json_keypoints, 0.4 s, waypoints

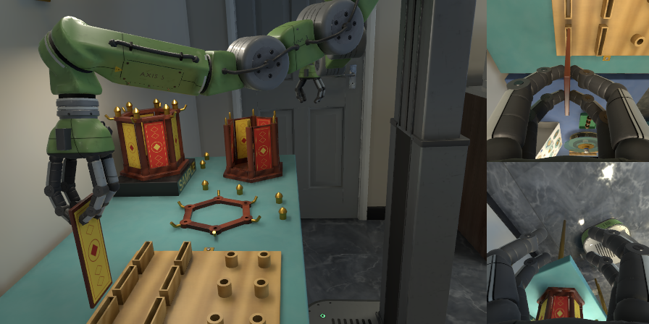R 152 -614 192, 0 0 -100, -90 43 0, 51, tips 18 -33 147, 18 33 147, -18 32 146, -18 -32 146. L 582 543 212, 2 21 -98, -100 4 -1, 1, tips 18 8 147, 18 -9 146, -18 -9 146, -18 8 146. Base. Camera 264 1043 455, 12 -94 -31, -99 -10 -6
{"right": {"points": [152.1, -613.7, 312.1, 184.3, -629.3, 192.3, 120.7, -598.8, 192.0], "thumb": [18.3, -33.4, 146.6], "index": [18.4, 33.2, 146.5], "middle": [-18.4, 32.5, 146.4], "ring": [-18.4, -32.4, 146.3]}, "left": {"points": [579.7, 517.5, 329.4, 571.2, 543.6, 212.2, 592.2, 542.8, 212.3], "thumb": [18.5, 7.6, 146.6], "index": [18.4, -9.4, 146.4], "middle": [-18.4, -8.9, 145.9], "ring": [-18.4, 8.3, 145.8]}, "base": [0.0, 0.0, 0.000]}

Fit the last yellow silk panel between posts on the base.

{"right": {"points": [151.7, -614.6, 311.5, 183.8, -630.2, 191.7, 120.2, -599.7, 191.4], "thumb": [18.3, -33.9, 146.5], "index": [18.4, 33.1, 146.6], "middle": [-18.4, 32.4, 146.3], "ring": [-18.4, -32.8, 146.1]}, "left": {"points": [542.2, 369.5, 328.8, 545.5, 395.5, 211.3, 563.1, 386.0, 211.3], "thumb": [18.4, -2.1, 142.1], "index": [18.4, 4.7, 139.7], "middle": [-18.4, 4.1, 139.9], "ring": [-18.4, -3.4, 140.4]}, "base": [-0.1, -0.1, 0.000]}
